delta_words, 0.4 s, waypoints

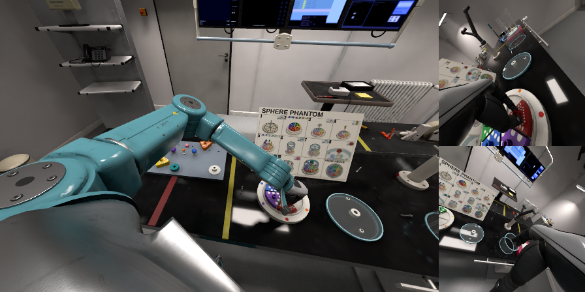R 473 137 -69, 0 100 0, 63 0 77, 96, tips 15 -12 123, 21 106 124, 4 106 125. L 249 505 256, 0 100 0, -97 0 -26, 2, tips 16 -34 124, 17 -57 126, 7 -45 63. Base. Head 39 42. Camera 564, 0 67 74, 100 0 0

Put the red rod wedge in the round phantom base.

R up 1 L up 2 tipaway 0 open 10t500508500i499491500m500500502 B500499500 E498500
